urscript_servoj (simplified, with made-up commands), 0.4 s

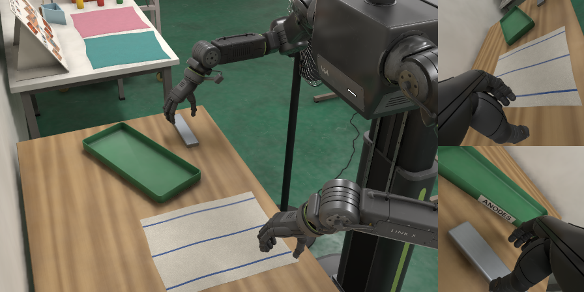R joints -26 48 18 117 53 -57 -4, 390 -387 57, -1 0 -100, 98 22 -1, 60, tips 13 3 105, 18 75 105, 4 75 106, -10 76 102, -24 78 91. L joints -9 61 -3 127 75 -62 -25, 380 250 114, 1 -2 -100, -57 82 -2, 40, tips 13 -13 105, 18 -65 105, 3 -66 105, -10 -66 102, -23 -68 92. Torso joints 782. Base. Camera 757 861 860, -30 -76 -58, -93 36 0
right: servoj([-0.4606, 0.8410, 0.3069, 2.0403, 0.9304, -1.0031, -0.0753])
right: rq_move(67)
right: set_thumb([0.013, 0.003, 0.105])
right: set_index([0.018, 0.075, 0.105])
right: set_middle([0.004, 0.075, 0.106])
right: set_ring([-0.010, 0.076, 0.102])
right: set_little([-0.024, 0.078, 0.091])
left: servoj([-0.1615, 1.0574, -0.0510, 2.2092, 1.3004, -1.0832, -0.4398])
left: rq_move(128)
left: set_thumb([0.013, -0.013, 0.105])
left: set_index([0.018, -0.065, 0.105])
left: set_middle([0.003, -0.066, 0.105])
left: set_ring([-0.010, -0.066, 0.102])
left: set_little([-0.023, -0.068, 0.092])
set_torso([0.782])
set_base([0.000, 0.000, 0.0000])

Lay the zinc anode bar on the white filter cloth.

right: servoj([-0.4605, 0.8015, 0.2798, 2.0131, 0.8864, -0.9605, -0.0751])
right: rq_move(68)
right: set_index([0.018, 0.076, 0.105])
left: servoj([-0.1628, 1.0574, -0.0507, 2.2076, 1.3009, -1.0822, -0.4420])
